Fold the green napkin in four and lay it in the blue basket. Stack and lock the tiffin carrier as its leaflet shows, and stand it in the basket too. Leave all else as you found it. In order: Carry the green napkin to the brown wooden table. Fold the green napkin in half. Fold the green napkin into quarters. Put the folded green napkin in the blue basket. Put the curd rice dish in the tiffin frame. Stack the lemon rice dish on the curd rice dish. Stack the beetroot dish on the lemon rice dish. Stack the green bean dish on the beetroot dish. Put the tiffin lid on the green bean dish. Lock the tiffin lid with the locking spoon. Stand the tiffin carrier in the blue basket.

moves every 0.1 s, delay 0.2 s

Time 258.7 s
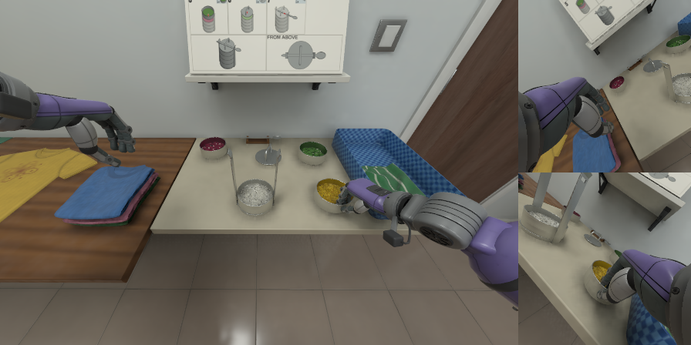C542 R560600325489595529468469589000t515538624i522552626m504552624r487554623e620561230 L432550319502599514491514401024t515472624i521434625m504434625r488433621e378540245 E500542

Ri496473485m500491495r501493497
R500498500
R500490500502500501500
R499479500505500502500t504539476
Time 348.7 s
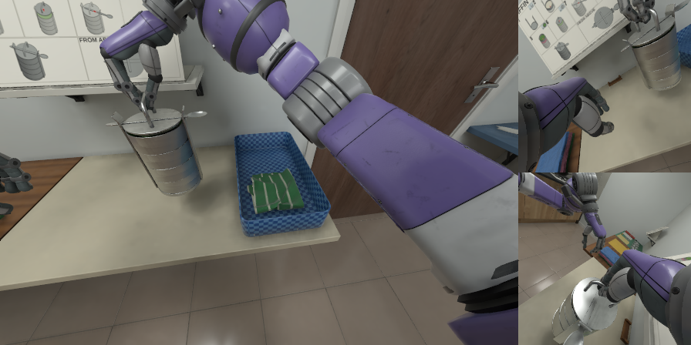C542 R447530332487599494409486461000t515542623i521550625m505545622r487547621e524524311 L407550292497599514523514404023t515473625i521434625m504434625r488433621e380548209 E481542

R508496502501503500500
R511496502501505500500
R514496503500507500500
R517496504500508500500
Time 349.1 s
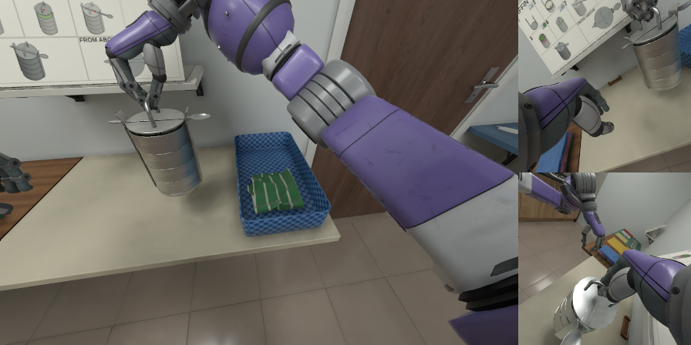C542 R450530333487599495407486465000t516542624i521550625m507545623r488546621e528526312 L407550292497599514523514404023t515473625i521434625m504434625r488433621e380548209 E481542

R521496506500510500500
R524496507500511500500
R527495508500512500500
R527496508500513500500
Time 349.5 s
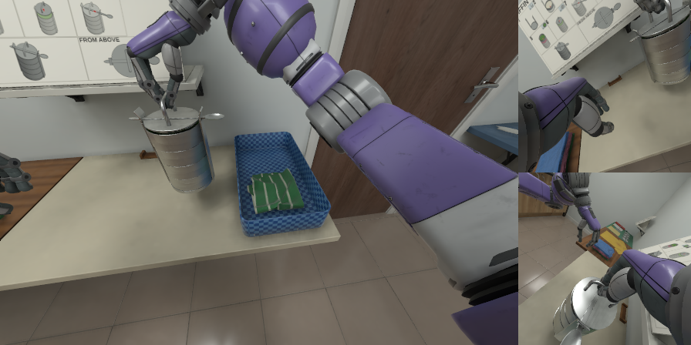C542 R458530336487599497403486479000t516542624i521550625m507545623r488546621e537529314 L407550292497599514523514404023t515473625i521434625m504434625r488433621e380548209 E481542

R528496508501514500500
R528496508501514500500
R528495508500513500500
R527495508500513500500
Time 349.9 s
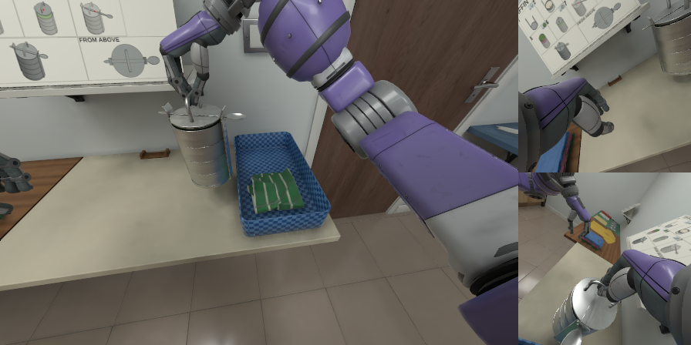C542 R470530339486599500401486499000t516542624i521550625m507545623r488546621e549533315 L407550292497599514523514404023t515473625i521434625m504434625r488433621e380548209 E481542

R527496509500513500500e527502497
R526496509500513500500e527500496
R525496509500513499500
R524495510501514499500t502536480
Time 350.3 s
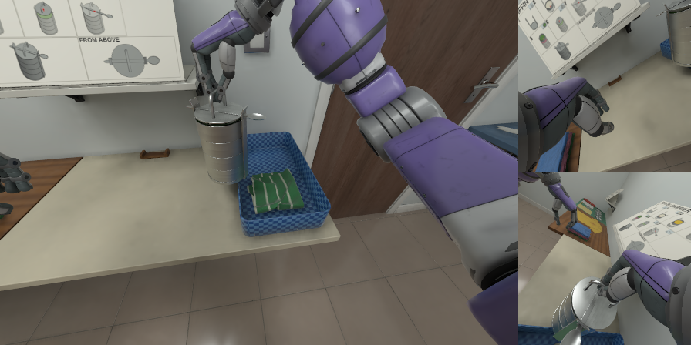C542 R481530343486599502403486518000t516542624i521550625m507545623r488546621e561534314 L407550292497599514523514404023t515473625i521434625m504434625r488433621e380548209 E481542

R522496512501514500500
R520496513500513500500
R518496514500513500500
R517496516501513500500
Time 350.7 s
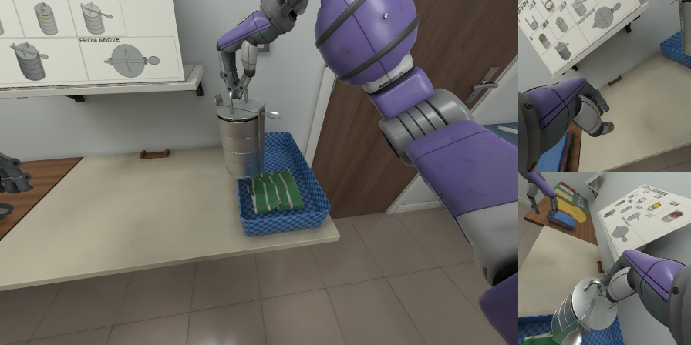C542 R491530349487599505408486537000t516542624i521550625m507545623r488546621e568534312 L407550292497599514523514404023t515473625i521434625m504434625r488433621e380548209 E481542

R514496517501513499500
R513496519500514499500
R510495520500514500500
R509495522501513500500
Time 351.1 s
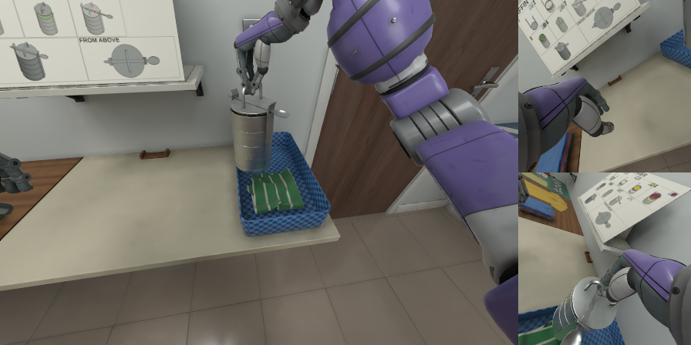C542 R497530357489599507418487555000t516542624i521550625m507545623r488546621e571533312 L407550292497599514523514404023t515473625i521434625m504434625r488433621e380548209 E481542

R508496522501513500500
R506496523501514500500
R505496524501514499500
R505495524501513499500
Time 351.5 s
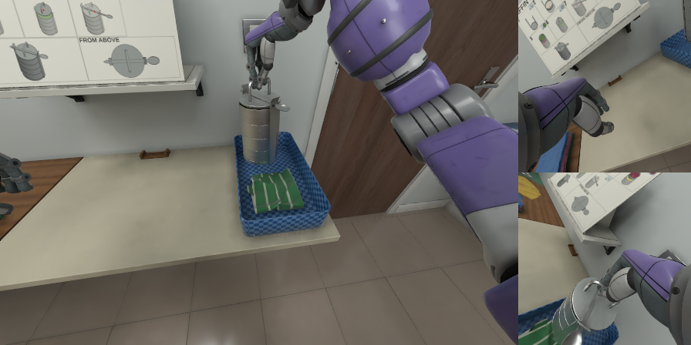C542 R501530367490599510430486570000t516542624i521550625m507545623r488546621e570532312 L407550292497599514523514404023t515473625i521434625m504434625r488433621e380548209 E481542

R505496523501513500500
R505498524501513500500
R505501522501512500500
R504506519501511499500
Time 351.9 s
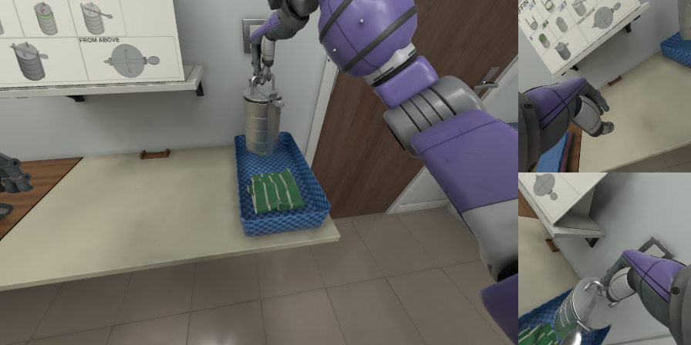C542 R503530378492599511445486583000t516542624i521550625m507545623r488546621e566530313 L407550292497599514523514404023t515473625i521434625m504434625r488433621e380548209 E481542

R503511516501510499500t501536480i497473485
R502516513501508500500e500504500
R502520509500506500500
R502523507500504500500
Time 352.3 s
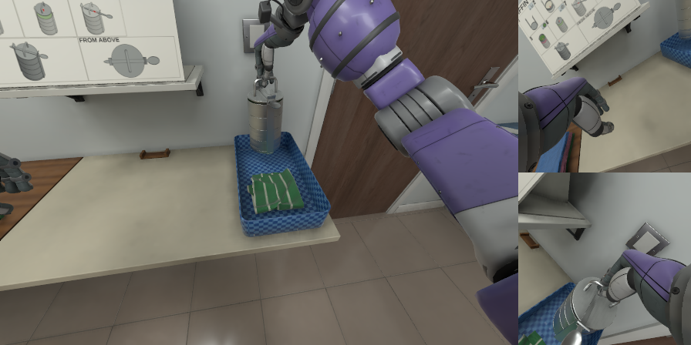C542 R504536385494599513458486590000t516542624i521550625m507545623r488546621e564531313 L407550292497599514523514404023t515473625i521434625m504434625r488433621e380548209 E481542

R501523503
R501523500
R500519499
R500514499
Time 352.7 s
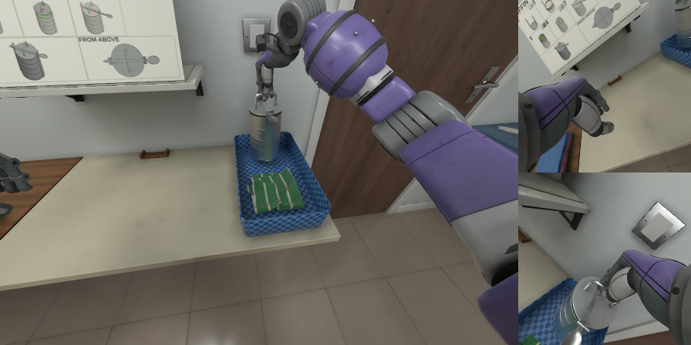C542 R505548388495599513461486591000t516542624i521550625m507545623r488546621e566537313 L407550292497599514523514404023t515473625i521434625m504434625r488433621e380548209 E481542

R500508499
R500504498
R500500498
hold
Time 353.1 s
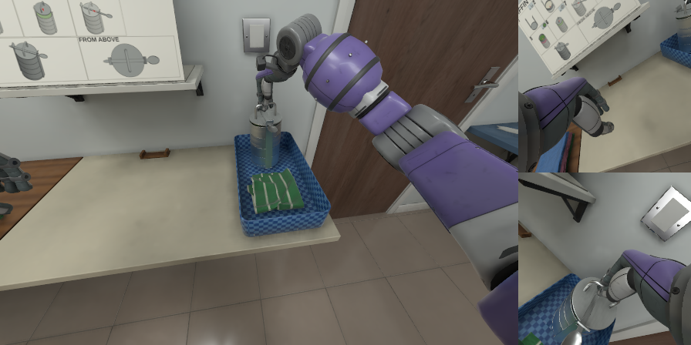C542 R505554388495599513461486591000t516542624i521550625m507545623r488546621e567540312 L407550292497599514523514404023t515473625i521434625m504434625r488433621e380548209 E481542

hold
hold
hold
R501495499
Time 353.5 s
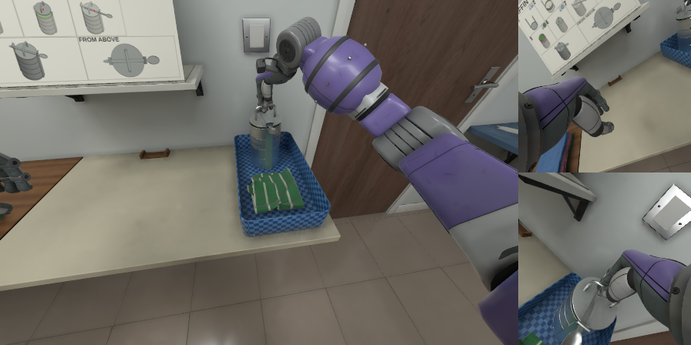C542 R505555387495599513461486591000t516542624i521550625m507545623r488546621e567540312 L407550292497599514523514404023t515473625i521434625m504434625r488433621e380548209 E481542

hold
hold
R500495499
hold
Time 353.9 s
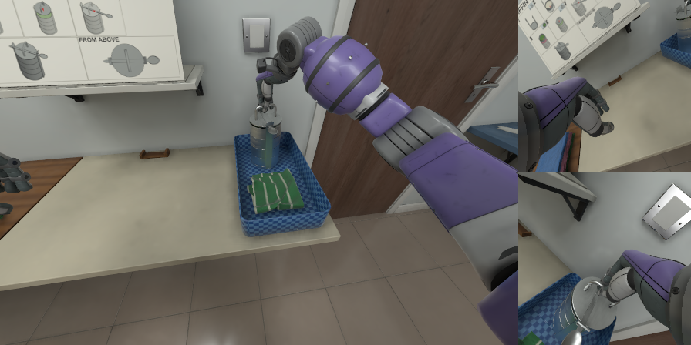C542 R505555387495599513461486591000t516542624i521550625m507545623r488546621e567540312 L407550292497599514523514404023t515473625i521434625m504434625r488433621e380548209 E481542

hold
hold
hold
Rt500536479r500496498
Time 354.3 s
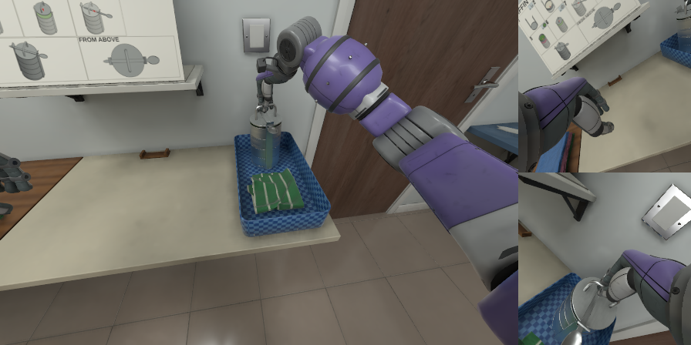C542 R505554388495599513461486591000t516542624i521550625m507545623r488546621e567540312 L407550292497599514523514404023t515473625i521434625m504434625r488433621e380548209 E481542

hold
hold
hold
hold
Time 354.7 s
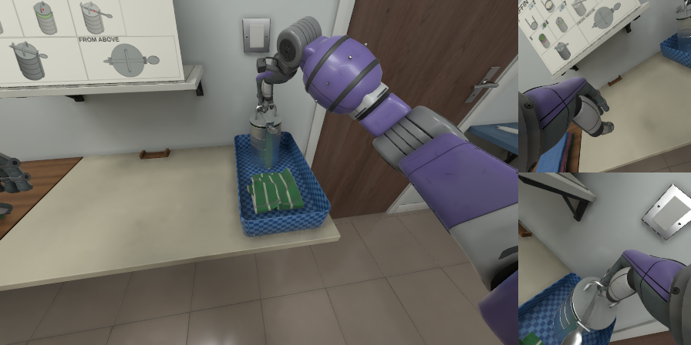C542 R505554388495599513461486591000t516542624i521550625m507545623r487546621e567540312 L407550292497599514523514404023t515473625i521434625m504434625r488433621e380548209 E481542

R500498499
R500500499
R500501499
R500502498
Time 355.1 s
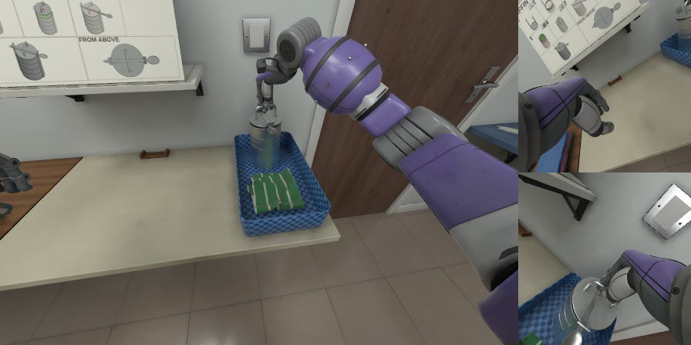C542 R505555388495599513461486591000t516542624i521550625m507545623r487546621e567541312 L407550292497599514523514404023t515473625i521434625m504434625r488433621e380548209 E481542

R500496499
hold
hold
hold
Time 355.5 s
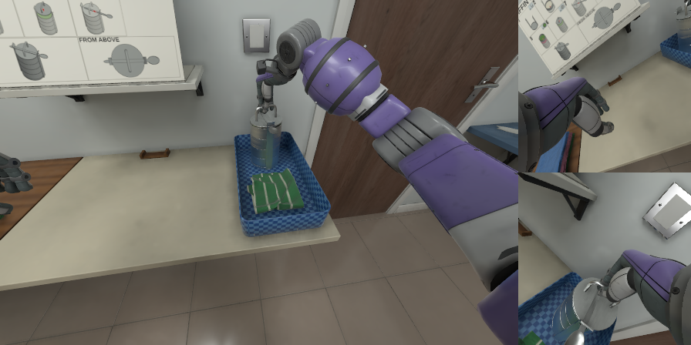C542 R505555388495599513461486591000t516542624i521550625m507545623r487546621e567541312 L407550292497599514523514404023t515473625i521434625m504434625r488433621e380548209 E481542

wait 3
R500498499
R499500498501501499500
R499501497501501498500
R498501496501500497500
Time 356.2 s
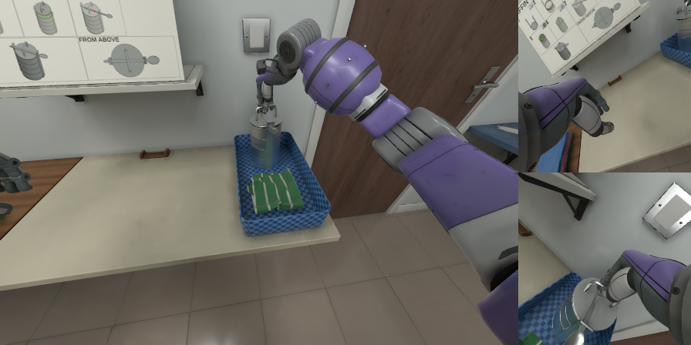C542 R505555388495599513461486591000t516542624i521550625m507545623r487546621e567541312 L407550292497599514523514404023t515473625i521434625m504434625r488433621e380548209 E481542

R497502497
R497502499500500498500
R498503501500500498500
R498503501
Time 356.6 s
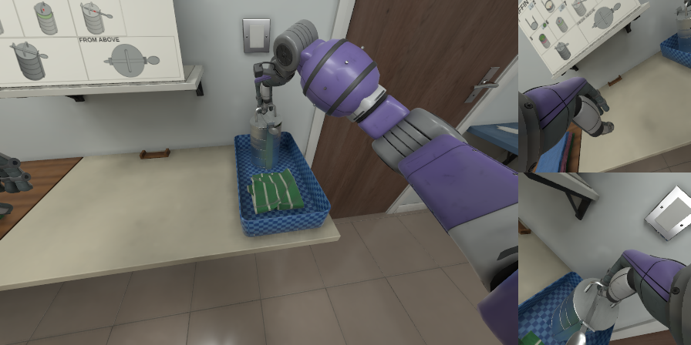C542 R504556387497599515461485591000t516542624i521550625m507545623r487545621e567541312 L407550292497599514523514404023t515473625i521434625m504434625r488433621e380548210 E481542

R499503500t499535480i496474485r501498499
R500507499t499528486i497480490m498495497
R501506499t499510496i499493497m499498499r500499500
Rt500499500i499501500m501501500r499500500
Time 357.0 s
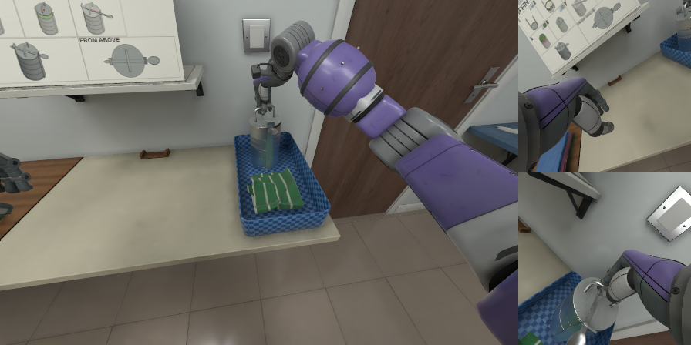C542 R504556387499599515461486591000t516542624i522549625m507545623r488546621e566541312 L407550292497599514523514404023t515473625i521434625m504434625r488433621e380548210 E481542

R500498500t501498500i500501500m502502500r500502500
Rt500498500i500501500m501502500r500503500
R500497500t499498500i500502500m501503501r500503500
R500497500t499494501i500508500m501509502r500508500
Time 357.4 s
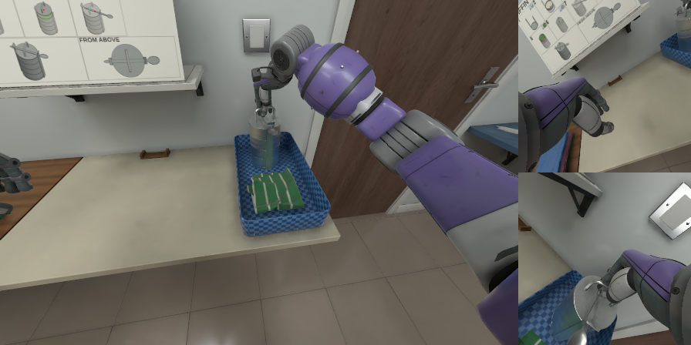C542 R504557387499599515461486591000t517540624i522551626m507546622r487547621e566542312 L407550292497599514523514404023t515473625i521434625m504434625r488433621e380548210 E481542

Rt498488501i500514501m501515503r500515500
Rt498487501i500513500m499516502r500517500
Rt499492500i500509500r501511500
Rt500496500i499504499m498507500r500507500
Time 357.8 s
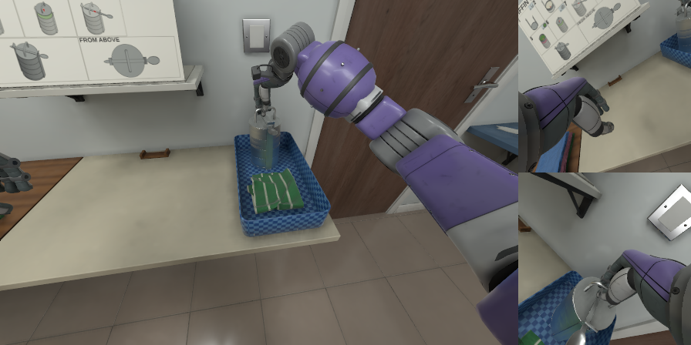C542 R504557387499599515461486591012t515532625i522561626m508557625r487558621e566541312 L407550292497599514523514404023t515473625i521434625m504434625r488433621e380548210 E481542

Rm498504500
hold
hold
hold
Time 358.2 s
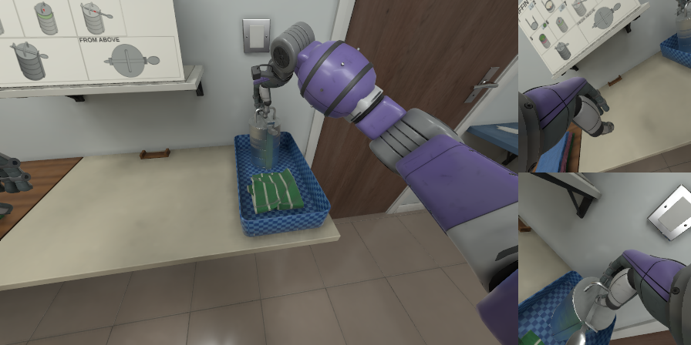C542 R504557387499599515461486591025t515526625i521567625m505566625r487568621e566541312 L407550292497599514523514404023t515473625i521434625m504434625r488433621e380548210 E481542

R499501500
hold
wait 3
R500498500
R500492500
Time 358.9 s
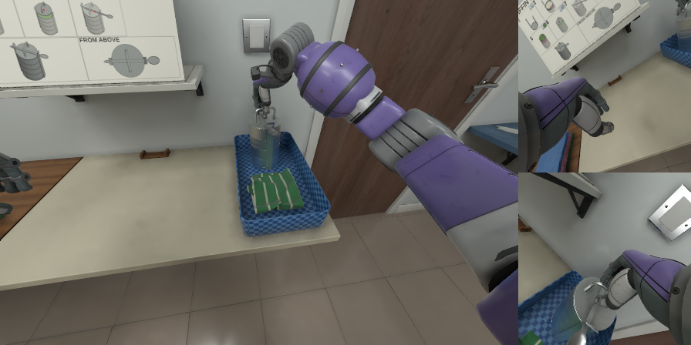C542 R504557387499599515461486591026t515526625i521568625m505567625r487568621e566541312 L407550292497599514523514404023t515473625i521434625m504434625r488433621e380548210 E481542

R500485500
R500475500
R500469500
R501472500
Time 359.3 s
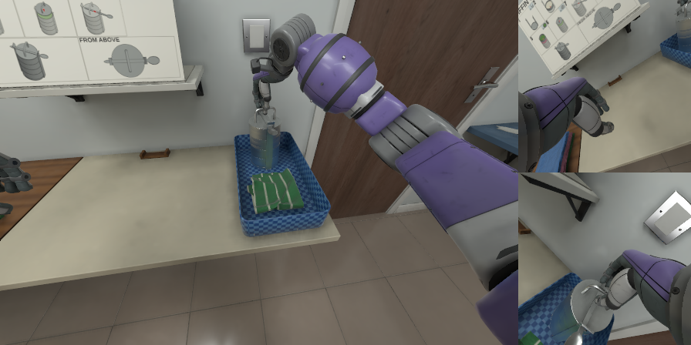C542 R503551387499599515461486591026t515526625i521568625m505567625r487568621e565538313 L407550292497599514523514404023t515473625i521434625m504434625r488433621e380548210 E481542

R500480500
R500490500
hold
hold
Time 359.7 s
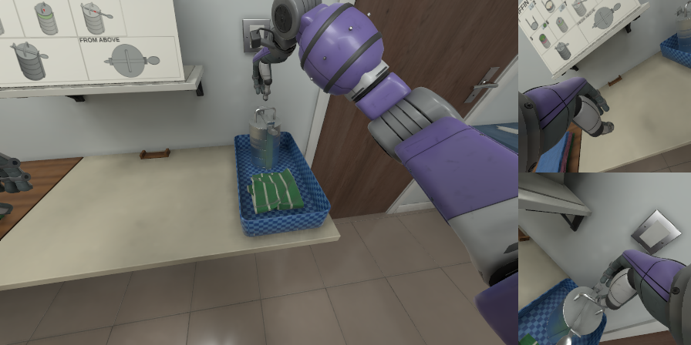C542 R504542387499599515461486591026t515526625i521568625m505567625r487568621e563533314 L407550292497599514523514404023t515473625i521434625m504434625r488433621e380548210 E481542

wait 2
R502499490
R503497479
R505494465e521503495
R507492454e526501493
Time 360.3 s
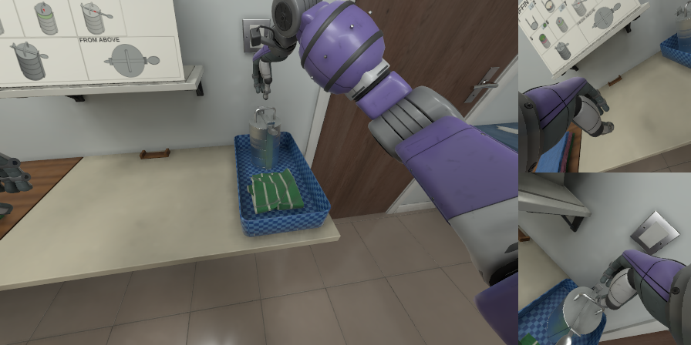C542 R504541384499599515461486591026t515526625i521568625m505567625r487568621e566534313 L407550292497599514523514404023t515473625i521434625m504434625r488433621e380548210 E481542

R508492449
R507493450
R505494460
R504496473
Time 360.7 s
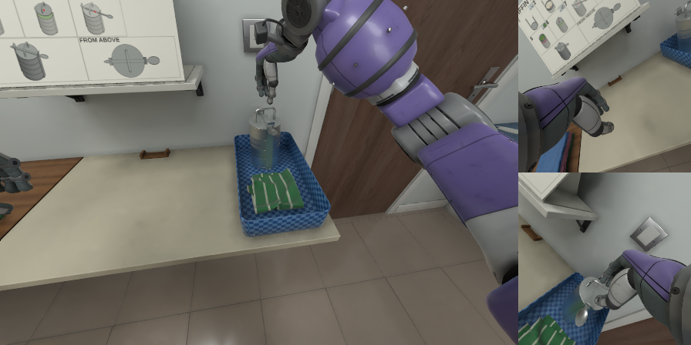C542 R507538365499599516461485591026t515526625i521568625m505567625r487568621e576535310 L407550292497599514523514404023t515473625i521434625m504434625r488433621e380548210 E481542

R502498486
hold
hold
hold
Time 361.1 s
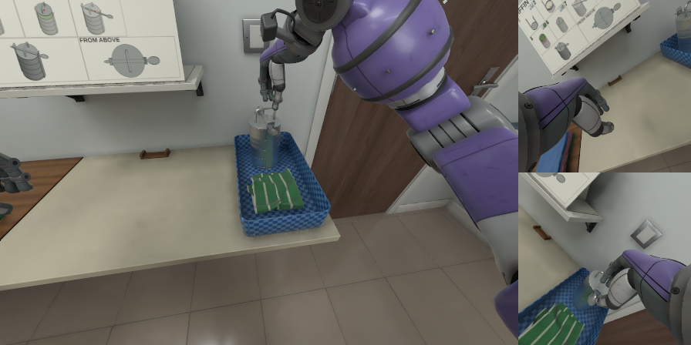C542 R508537355499599515461486591026t515526625i521568625m505567625r487568621e578535309 L407550292497599514523514404023t515473625i521434625m504434625r488433621e380548210 E481542

hold
hold
hold
hold
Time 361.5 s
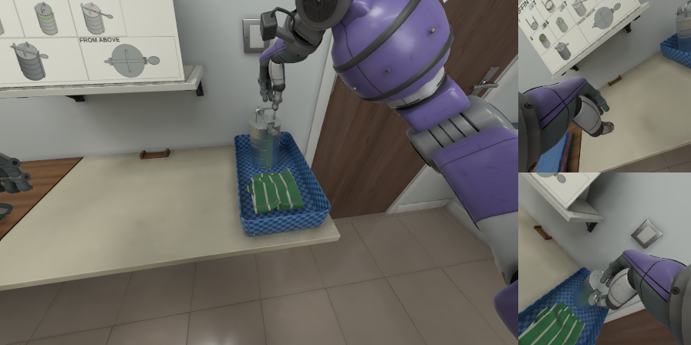C542 R508537355499599515461486591026t515526625i521568625m505567625r487568621e578535309 L407550292497599514523514404023t515473625i521434625m504434625r488433621e380548210 E481542

hold
hold
hold
hold
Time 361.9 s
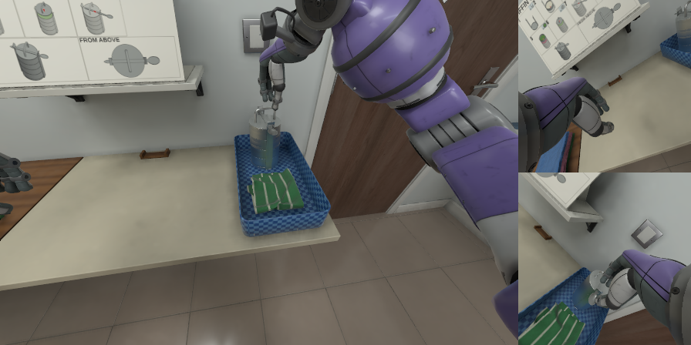C542 R508537355499599515461486591026t515526625i521568625m505567625r487568621e578535309 L407550292497599514523514404023t515473625i521434625m504434625r488433621e380548210 E481542

hold
hold
hold
hold
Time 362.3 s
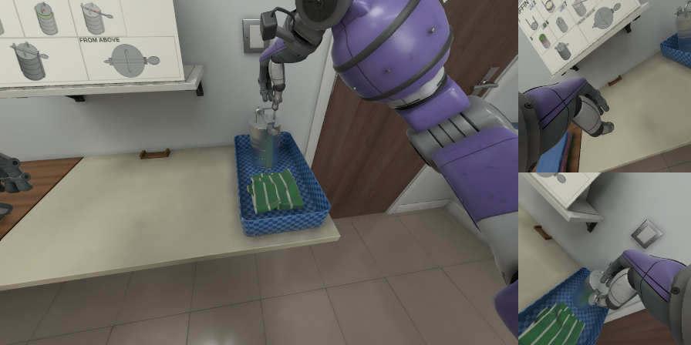C542 R508537355499599515461486591026t515526625i521568625m505567625r487568621e578535309 L407550292497599514523514404023t515473625i521434625m504434625r488433621e380548210 E481542

done
